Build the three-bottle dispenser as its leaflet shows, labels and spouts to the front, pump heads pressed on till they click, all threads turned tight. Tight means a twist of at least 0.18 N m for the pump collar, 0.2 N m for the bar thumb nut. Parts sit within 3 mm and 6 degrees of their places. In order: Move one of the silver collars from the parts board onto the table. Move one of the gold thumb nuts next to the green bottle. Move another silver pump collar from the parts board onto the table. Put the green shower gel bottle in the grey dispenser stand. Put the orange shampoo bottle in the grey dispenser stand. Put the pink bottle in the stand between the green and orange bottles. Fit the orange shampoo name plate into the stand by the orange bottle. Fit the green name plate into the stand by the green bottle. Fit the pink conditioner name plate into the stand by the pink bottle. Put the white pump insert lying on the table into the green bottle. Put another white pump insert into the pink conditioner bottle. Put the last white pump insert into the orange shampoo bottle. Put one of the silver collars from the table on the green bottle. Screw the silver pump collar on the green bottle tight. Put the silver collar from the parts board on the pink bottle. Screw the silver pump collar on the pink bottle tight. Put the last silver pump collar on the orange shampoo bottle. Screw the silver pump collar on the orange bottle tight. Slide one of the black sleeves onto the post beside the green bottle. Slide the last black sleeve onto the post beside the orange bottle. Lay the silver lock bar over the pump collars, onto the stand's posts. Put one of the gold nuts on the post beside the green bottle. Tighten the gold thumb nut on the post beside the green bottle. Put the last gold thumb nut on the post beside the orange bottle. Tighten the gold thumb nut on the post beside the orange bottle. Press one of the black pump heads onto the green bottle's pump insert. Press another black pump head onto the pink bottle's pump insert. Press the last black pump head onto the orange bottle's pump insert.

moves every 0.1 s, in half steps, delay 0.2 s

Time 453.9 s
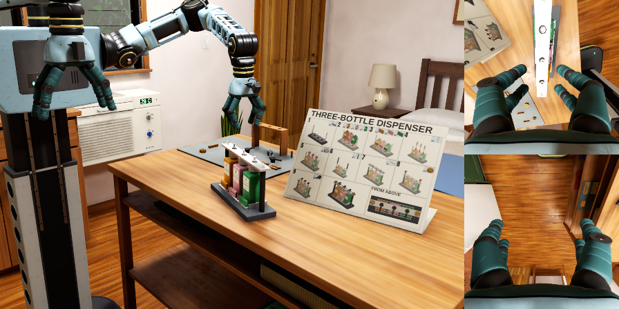C518 R427542451500600500574500567112t519434631i519566631m481566631r481434631e352500465 L510574555503600501409503459044t518530631i519470631m481470631r481530631e472498619

L502488517502490499500
L506480533503478496500
L511470551502464495500e484488531
L513462568503450492500e476484541
L511456582502438490500e470484551
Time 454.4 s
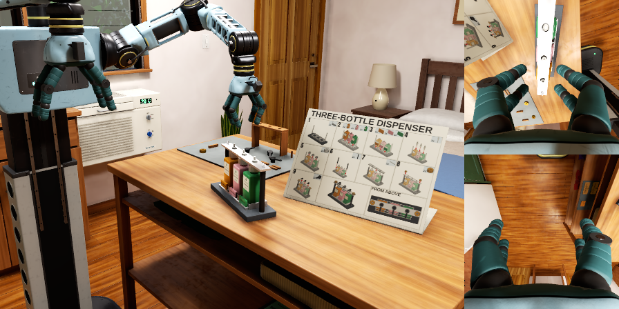C518 R427542451500600500574500567112t519434631i519566631m481566631r481434631e352500465 L511573557503600502411504455044t518530631i519470631m481470631r481530631e471498620

L506456594502426490500e466488560
L499460598500418491500
L491466599499412494500
L482476595496408497500e461514568
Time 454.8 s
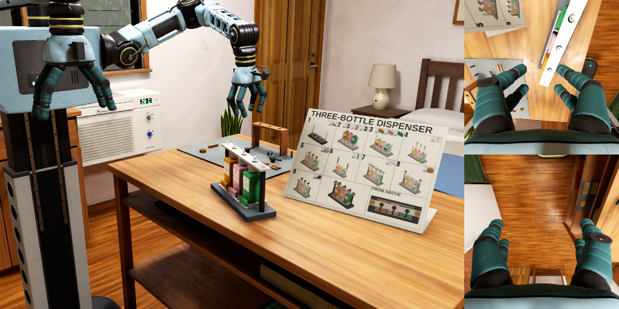C518 R427542451500600500574500567112t519434631i519566631m481566631r481434631e352500465 L513567569507600504429508430044t518530631i519470631m481470631r481530631e467496629

L472486584496408500500e463526567
L464496570495412503500e467536562
L461502554493418504500e474544554
L459508539494426505500e481548546
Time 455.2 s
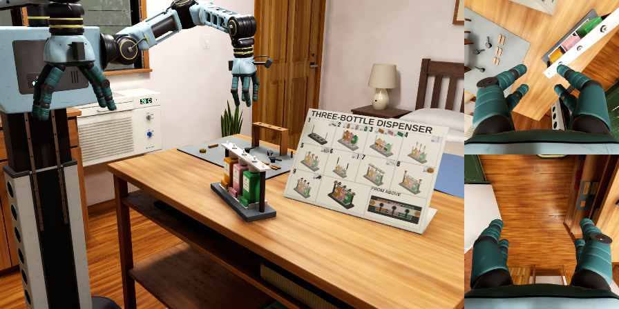C518 R427542451500600500574500567112t519434631i519566631m481566631r481434631e352500465 L512562584507600504471506405044t518530631i519470631m481470631r481530631e460498641

L459510526494434505500e489550535
L463512515495444507500e492548529
L467510506497454506500e496544522
L473508500498464505500e502538512
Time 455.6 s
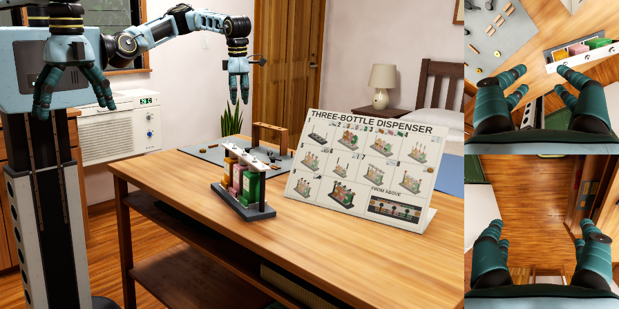C518 R426542451500600500574500567112t519434631i519566631m481566631r481434631e352500465 L506563591504600502513501401044t518530631i519470631m481470631r481530631e455504650

L478506498497474504500e504530507
hold
hold
hold
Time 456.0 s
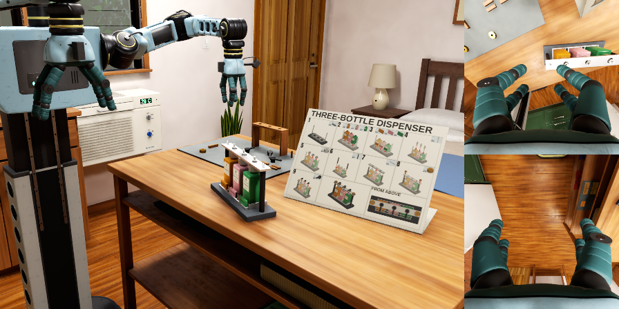C518 R427542451500600500574500567112t519434631i519566631m481566631r481434631e352500465 L502565592501600500535500406044t518530631i519470631m481470631r481530631e454510653

hold
hold
L492520524502508499500
L487544549502518499500
L482572579502526499500
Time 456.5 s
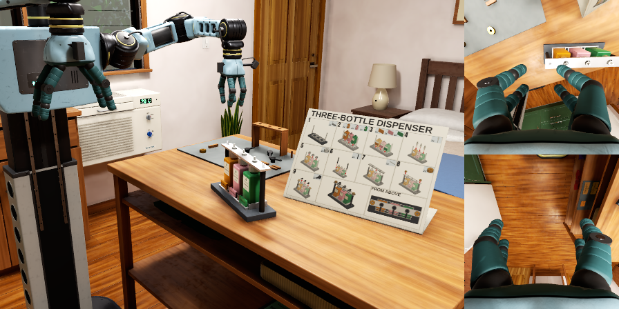C518 R427542451500600500574500567112t519434631i519566631m481566631r481434631e352500465 L501565592500600500537500407044t518530631i519470631m481470631r481530631e454511653

L478590601500528500500
L477602613500530500500
L477608620500528500500
L477610620500526500500
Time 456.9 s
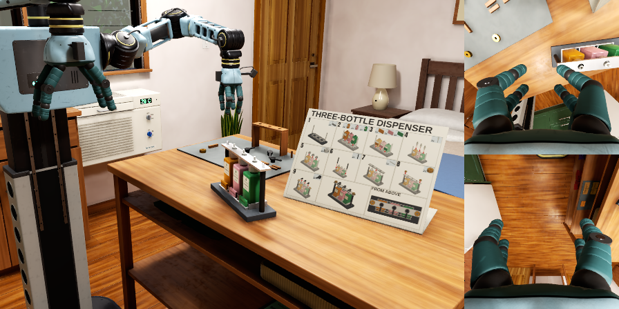C518 R426542451500600500574500567112t519434631i519566631m481566631r481434631e352500465 L500575602500600500526500404044t518530631i519470631m481470631r481530631e448506657

L477610620500526500500
L474612619502526499500
L474612619502528499500e491514509
L476614618502530499500e500524509
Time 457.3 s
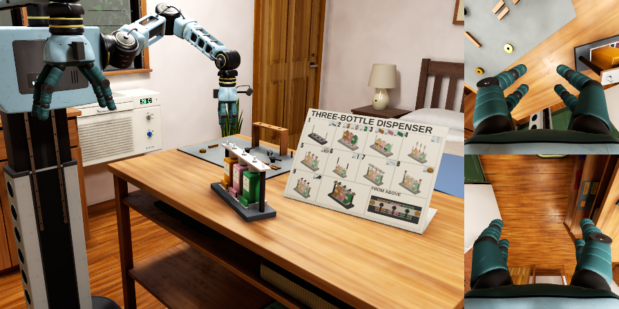C518 R427542451500600500574500567112t519434631i519566631m481566631r481434631e352500465 L497593621499600500511500401044t518530631i519470631m481470631r481530631e441503659

L477612611501532497500
L482594588501528497500
L487568561502520499500
L492538533502512499500
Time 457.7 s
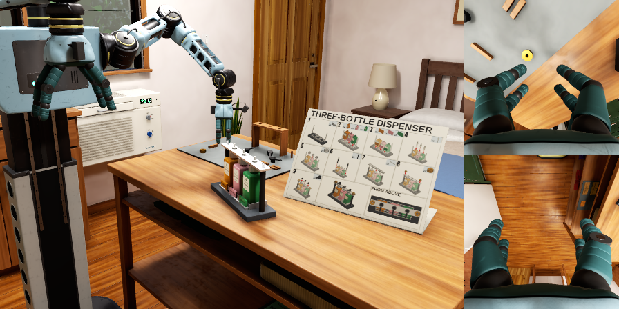C518 R426542451500600500574500567112t519434631i519566631m481566631r481434631e352500465 L493612639499600499495499400044t518530631i519470631m481470631r481530631e440506661

hold
hold
hold
L497500499
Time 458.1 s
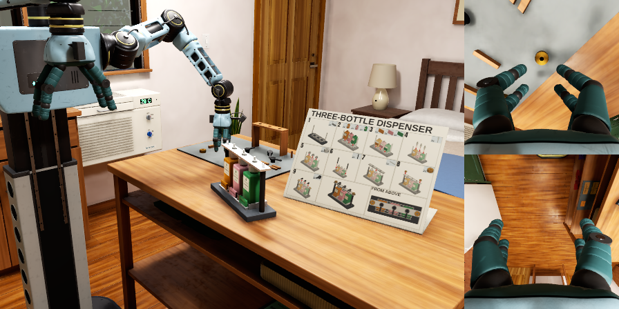C518 R427542451500600500574500567112t519434631i519566631m481566631r481434631e352500465 L492620647500600500486500401044t518530631i519470631m481470631r481530631e442509661

hold
L497502499t500499500r500499500
L499514498t500494499i500508499m500509499r500490498
L501532497t500497500i500503501m500503501r500497500
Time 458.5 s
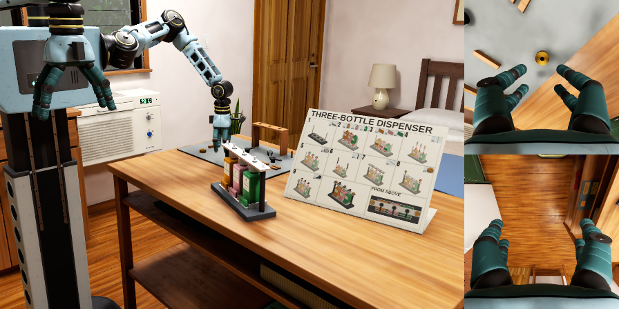C518 R427542451500600500574500567112t519434631i519566631m481566631r481434631e352500465 L492621647500600500486500401044t518530631i519470631m481470631r481530631e442509661

L501548497t500492498i500511498m500512498r500488497
L500558500t500501500i500499500m500499500r500502500
L498550501501500497500i500498500
L498536501m500495501r500506501
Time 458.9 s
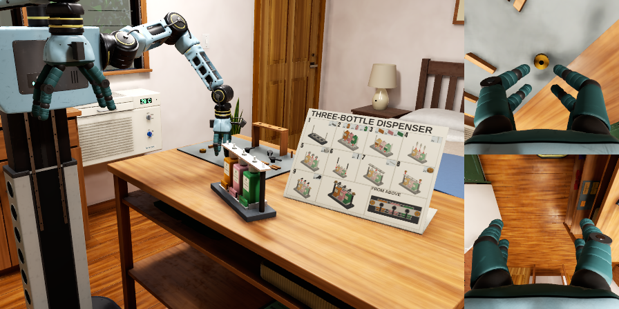C518 R426542451500600500574500567112t519434631i519566631m481566631r481434631e352500465 L492626647500600500486500401031t518524630i519477630m481477630r481522630e445511660

L497518499
Li500499501
L496502500
hold
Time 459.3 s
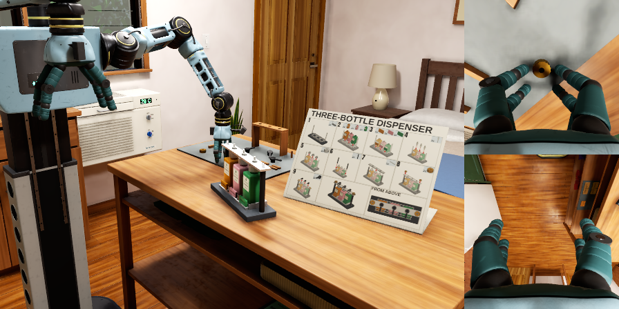C518 R427542451500600500574500567112t519434631i519566631m481566631r481434631e352500465 L493632647500600500486500401037t518527631i519473630m481474631r481527631e449515658

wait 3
Lt500489500i500512500m500512500r500489500
hold
Lt500490500i500508500r500489500
Lt500494498i500512496m500511496r500489497
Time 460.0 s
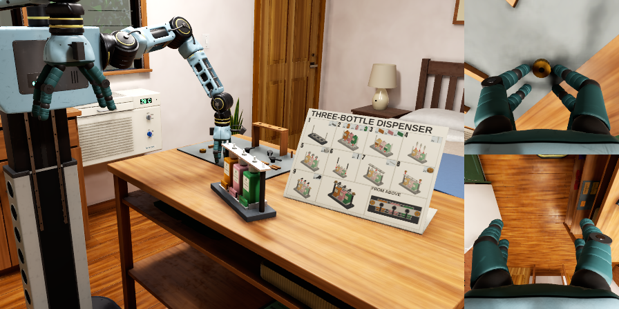C518 R426542451500600500574500567112t519434631i519566631m481566631r481434631e352500465 L492632647501600501486501401028t518522631i519477631m481477631r481523631e449515658

Lt500483492i500528486m500524487r500476488
Lt500475486i500540475m500534477r500467478
Lt500478488i500536478m500524484r500476484
Lt500477489i500537478m500521487r500479487
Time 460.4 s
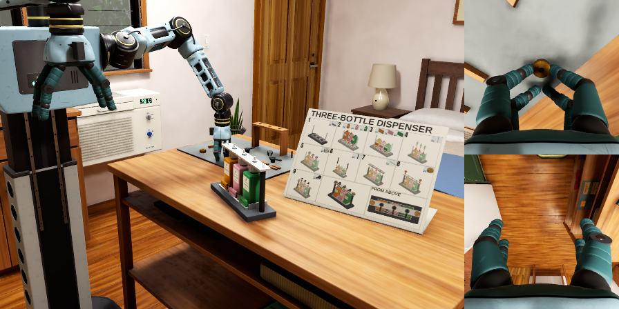C518 R427542451500600500574500567112t519434631i519566631m481566631r481434631e352500465 L492632647501600501486501401019t518517630i519482631m481495626r481506626e449515658

Lt500476489i500539477m500523486r500477486
Lt500475488i500541474m500524484r500476484
hold
Lt500476488i500539476m500523484r500476484
Lt500476489i500538477m500522485r500477485
hold
Lt500477490i500538478m500521486r500478486
hold
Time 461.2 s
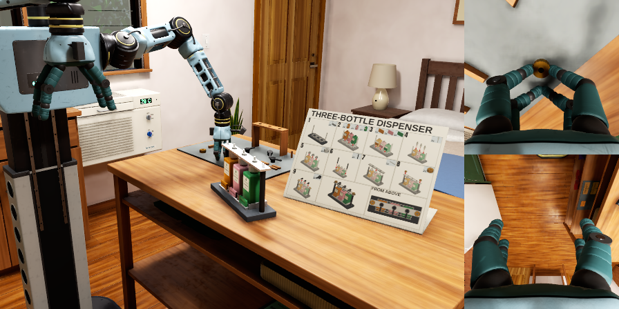C518 R426542451500600500574500567112t519434631i519566631m481566631r481434631e352500465 L492632647501600500486501401018t518516629i519482631m481496626r481506626e449515658

L499498498
Lt500478490i500536479m500520487r500479487
Li500536480m500519488r500480488
Lt500479490i500535480
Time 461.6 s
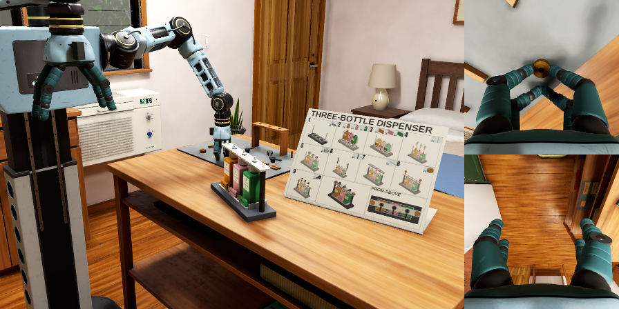C518 R426542451500600500574500567112t519434631i519566631m481566631r481434631e352500465 L493632646501600500486501401018t518517630i519482631m481496626r481506626e449515658

Lt500479491i500535481m500519489
hold
L498496501m500518489r500481489
L498480501
L499454498500498500500t500480491i500534482r500482489
L500412487500482500500i500533482e456460516
L507376469500462500500m500517489e446450517
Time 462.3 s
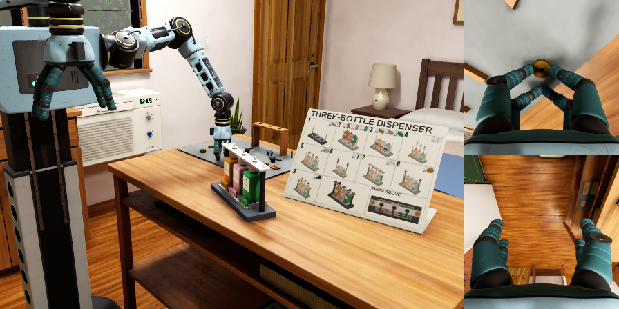C518 R427542451500600500574500567112t519434631i519566631m481566631r481434631e352500465 L493632646501600500486500401019t518517630i519482631m481495626r481506627e449515658

L513356446498434501500
L519352425498408501500
L526362403498392501500
L531372387498386501500
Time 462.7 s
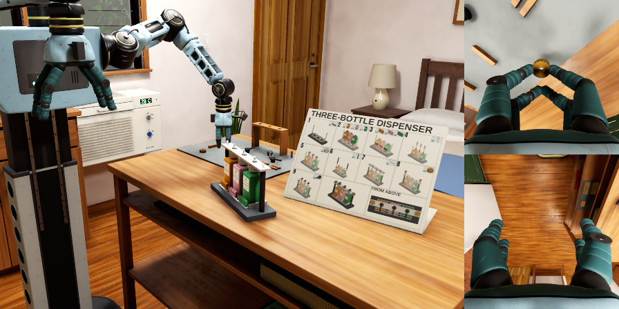C518 R426542451500600500574500567112t519434631i519566631m481566631r481434631e352500465 L494615643501600500503500400019t518517630i519482631m481495626r481506627e441507661

L534384374498386501500e527494483
L537396363498388501500
L537408355498390501500
L541422348498390501500
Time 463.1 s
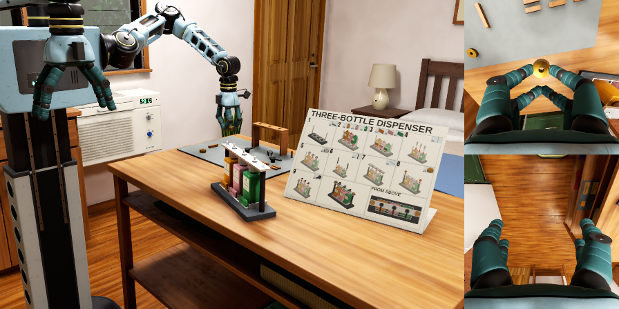C518 R427542451500600500574500567112t519434631i519566631m481566631r481434631e352500465 L499595626501600500559500419019t518517630i519482631m481495626r481506627e440502659

L542436341498390501500
L544448337497390499500
L544462333497390499500
L546474332497388499500
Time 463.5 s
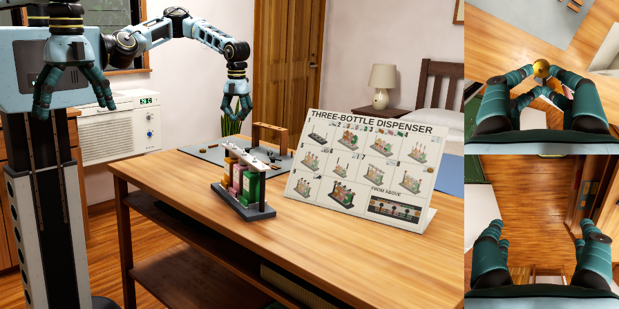C518 R426542451500600500574500567112t519434631i519566631m481566631r481434631e352500465 L506581603500600501594500466019t518517630i519482631m481495626r481506627e452507654

L546490332497386499500e599674352
L545502330497382499500
L543514327499380498500
L540524326500376500500
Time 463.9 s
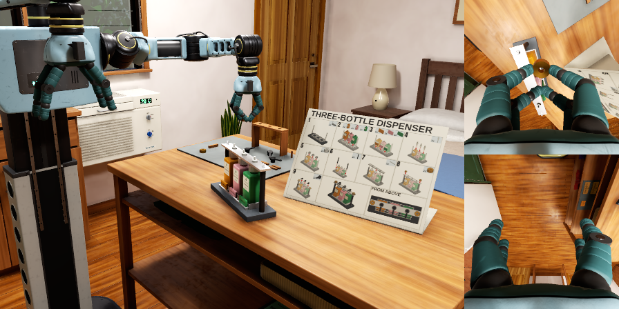C518 R427542451500600500574500567112t519434631i519566631m481566631r481434631e352500465 L514577577500600500597500525019t518517630i519482631m481495626r481506627e469531639

L537534332502370499500
L535544342501366497500
L530552363501366497500
L524554386500376496500
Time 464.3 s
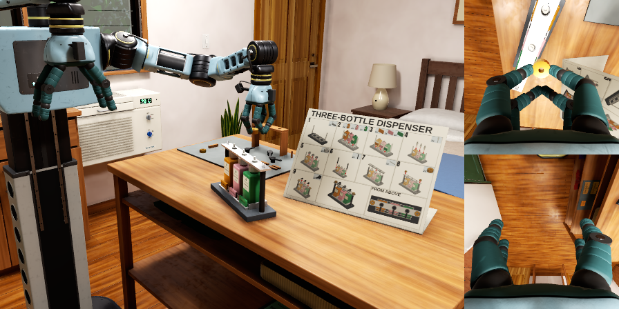C518 R427542451500600500574500567112t519434631i519566631m481566631r481434631e352500465 L522580551498600500560501580019t518517630i519482631m481495626r481506627e477545610

L516546422500408496500
L506532452500442496500
L501518477
hold
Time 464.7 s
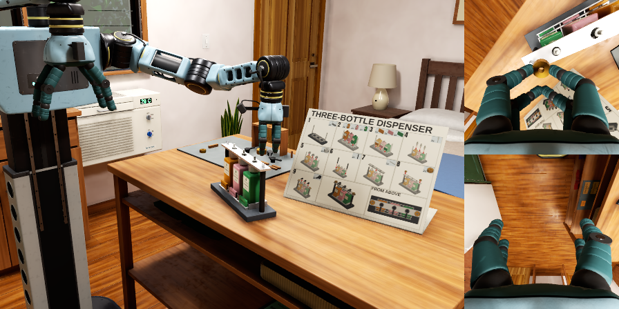C518 R427542451500600500574500567112t519434631i519566631m481566631r481434631e352500465 L527589531498600500496500600019t518517630i519482631m481495626r481506627e476545587

hold
hold
hold
hold
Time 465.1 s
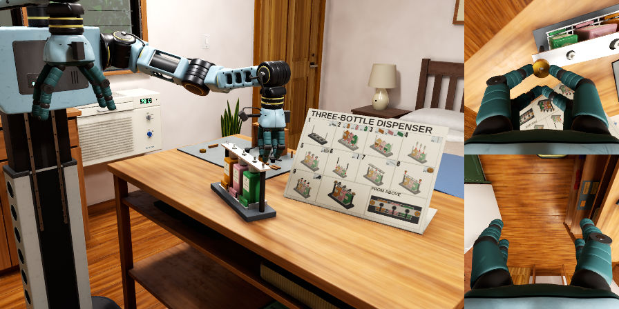C518 R426542451500600500574500567112t519434631i519566631m481566631r481434631e352500465 L528591528500600500484500599019t518517630i519482631m481495626r481506627e475545584

hold
L495500503497500499500
L493502504
L493504504
L495506503498498501500
L496508502t500481492m500517490r500483490
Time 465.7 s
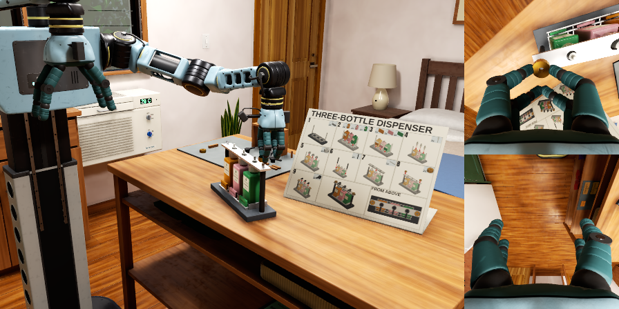C518 R427542451500600500574500567112t519434631i519566631m481566631r481434631e352500465 L528591528500600499484501599019t518517630i519482631m481495626r481506627e475546585

L496510502
L496510500
L496510500
L496510502
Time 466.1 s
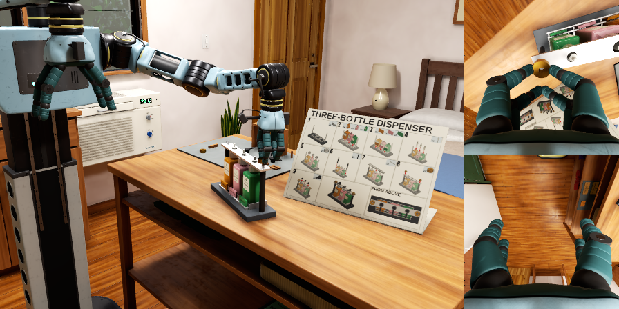C518 R427542451500600500574500567112t519434631i519566631m481566631r481434631e352500465 L528593529500600498483502599019t518517630i519482631m481495626r481506627e475547585

L496510502
L496508502
L496506500
L496498500
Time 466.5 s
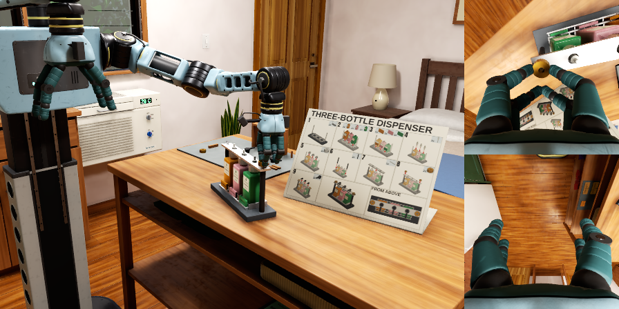C518 R427542451500600500574500567112t519434631i519566631m481566631r481434631e352500465 L528595529500600498483502599019t518517630i519482631m481495626r481506627e475547585

hold
hold
hold
hold
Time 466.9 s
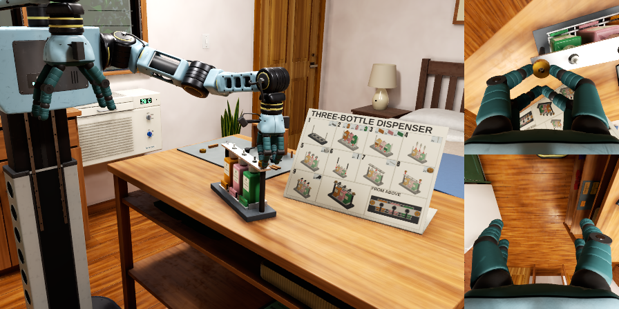C518 R426542451500600500574500567112t519434631i519566631m481566631r481434631e352500465 L528595529500600498483502599019t518517630i519482631m481495626r481506627e475547585

hold
L495498491502548499500t500482493i500531483m500515491r500484491
L493498483504596498500t500484494i500528486m500512493r500487493
L491498478504634498500t500486495i500526488m500510495r500489495
L485498476504650498500t500486495i500524489m500509495r500491495
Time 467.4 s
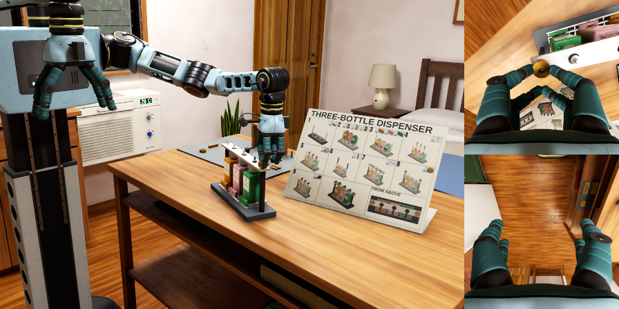C518 R427542451500600500574500567112t519434631i519566631m481566631r481434631e352500465 L528595528500600498488502599019t518517630i519482631m481495626r481506627e475547585

L482498478502654499500t500487496i500523490m500508496r500492496
L477500482502656499500i500522491m500507497r500493496
L475500486500656500500t500487496i500521491
L473500491500656500500i500520492m500506497r500493497
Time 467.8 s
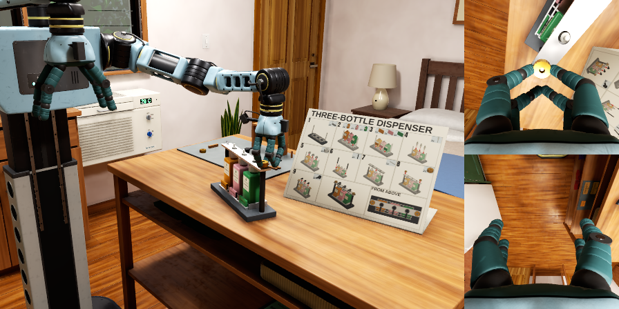C518 R427542451500600500574500567112t519434631i519566631m481566631r481434631e352500465 L527595525500600500560500580019t518518631i519483631m481495627r481506627e475544582

L471500497500656500500t500487496r500494497
L471500501500656500500i500519492
L472500508501656502500m500506497
L474500511501656502500
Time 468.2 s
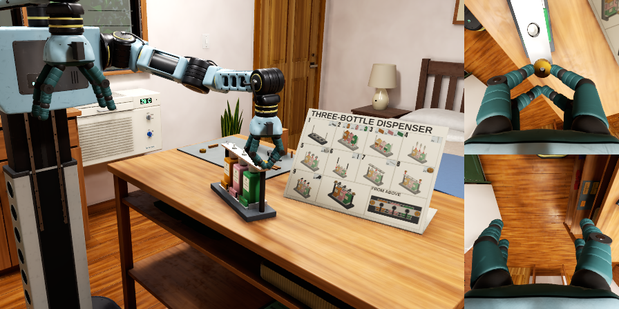C518 R426542451500600500574500567112t519434631i519566631m481566631r481434631e352500465 L523595523500600501600499507019t518518631i519483631m481495627r481507627e475544583

L477500516499656503500t500488496
L481500519499656503500
L487500523501656502500
L490500523501656502500e503502523
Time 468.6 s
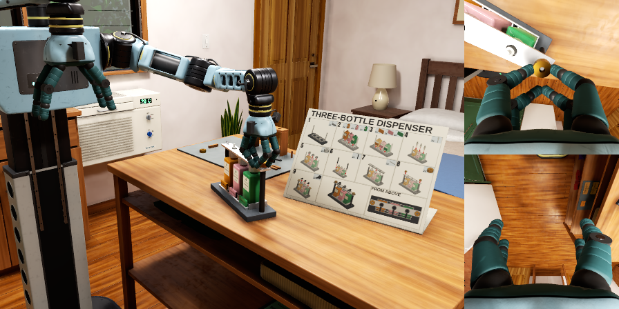C518 R426542451500600500574500567112t519434631i519566631m481566631r481434631e352500465 L520595524501600501570500429019t519518631i519483631m481495627r481507627e477544588

L497500524501656502500
L501500524501656502500
L507500521501656502500
L510500520500656500500
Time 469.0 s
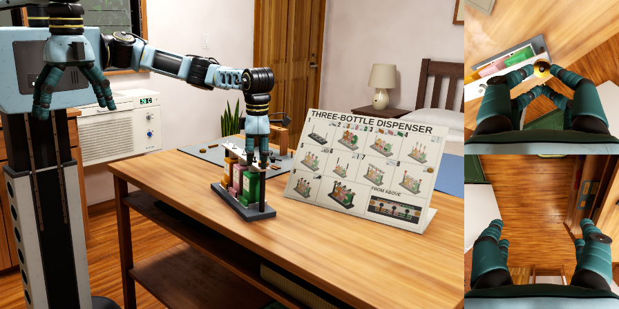C518 R426542451500600500574500567112t519434631i519566631m481566631r481434631e352500465 L518595528500600501492501400019t519518631i519482631m481495627r481507627e478544593

L515500515501656502500
L517500511501656502500
L519500506501656502500
L521500501500656500500
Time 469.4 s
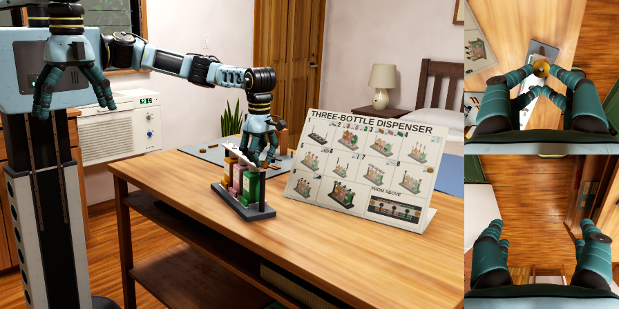C518 R427542451500600500574500567112t519434631i519566631m481566631r481434631e352500465 L520595531500600500419501441019t519517631i519482631m481495627r481507627e478542596

L521500496500656500500
L519500493500648500500
L512500492500610500500
hold
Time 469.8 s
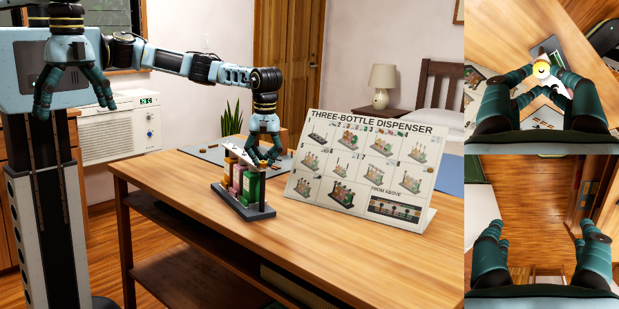C518 R427542451500600500574500567112t519434631i519566631m481566631r481434631e352500465 L524595532500600500403500522019t519517631i519482631m481495627r481507627e478541594

hold
hold
hold
hold
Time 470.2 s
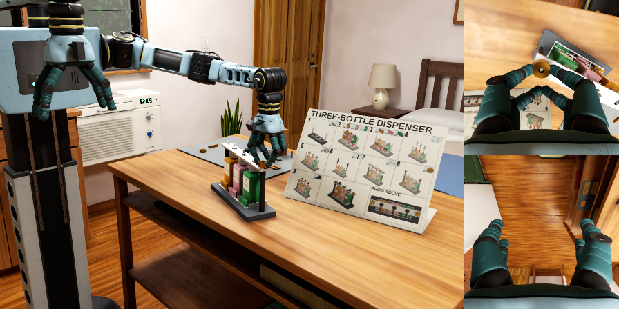C518 R427542451500600500574500567112t519434631i519566631m481566631r481434631e352500465 L526595531500600500423500564019t519517631i519482631m481495627r481507627e478540592

L496498500500500500500
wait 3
Lt500490497i500517494m500505498r500495498
Lt500496499i500507498m500502499r500498499
Lt500501500i500499500m500499500r500501500
Lt500503500i500497500m500497500r500503500
Lt500505500i500496500m500495500r500504500
Lt500507500i500494500m500488502r500511502
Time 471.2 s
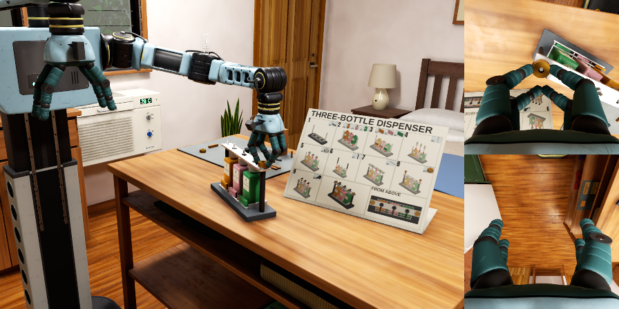C518 R427542451500600500574500567112t519434631i519566631m481566631r481434631e352500465 L526595531500600500424500565021t519518631i519481631m481494627r481508628e478540592

Lt500504500i500496500m500486503r500512503
Li500498500m500488503r500511503
Lm500492502r500508502
Lm500495501
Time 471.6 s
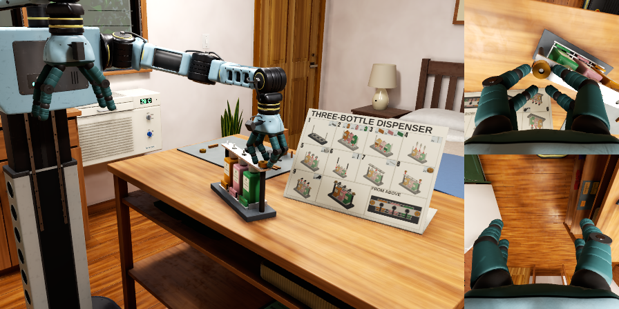C518 R426542451500600500574500567112t519434631i519566631m481566631r481434631e352500465 L526595531500600500424500565033t519525631i519475631m481484629r481516629e478540592

hold
L496484502
L496468500502496499500r500501500
L490466503502462499500
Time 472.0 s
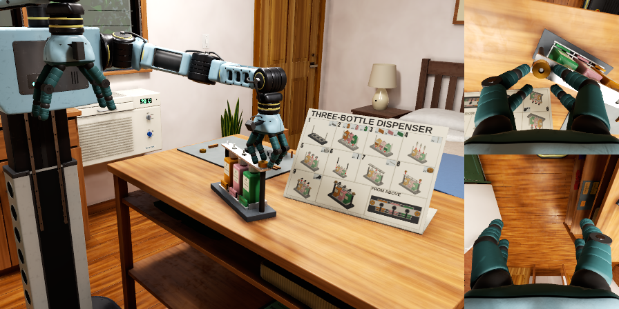C518 R426542451500600500574500567112t519434631i519566631m481566631r481434631e352500465 L526595531500600500424500565034t519525631i519475631m481477631r481523631e478540592

L485478506500418500500
L480490508500380500500
L474496507500360500500
L474498502500354500500
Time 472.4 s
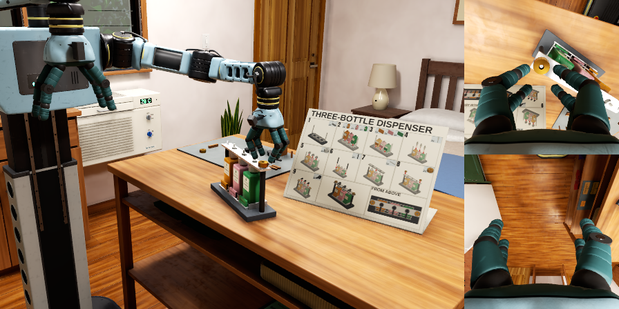C518 R426542451500600500574500567112t519434631i519566631m481566631r481434631e352500465 L525591531500600501414500551033t519525631i519475631m481476631r481524631e479538593

L474498498499350498500
L474498493499350498500
L477498490500350500500
L479498486500350500500
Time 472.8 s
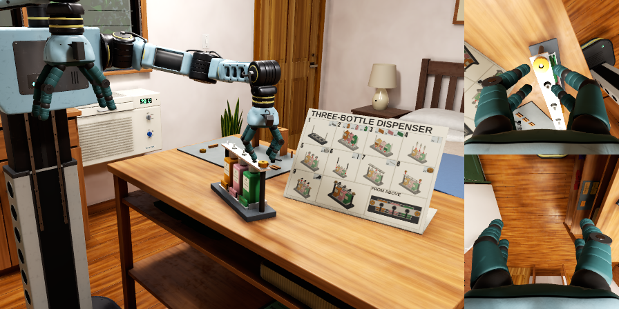C518 R427542451500600500574500567112t519434631i519566631m481566631r481434631e352500465 L522591532500600500403500476033t519525631i519475631m481476631r481524631e479540596

L484498481500350500500
L487500480500350500500
L493500477500350500500
L497508477499350498500
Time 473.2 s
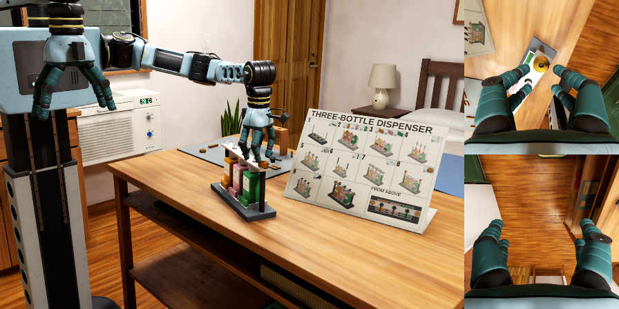C518 R427542451500600500574500567112t519434631i519566631m481566631r481434631e352500465 L519591530500600500452500412033t519525631i519475631m481476631r481524631e478541595

L501516477501350497500
L505520479499350498500
L510518481499350498500
L513512486499350498500
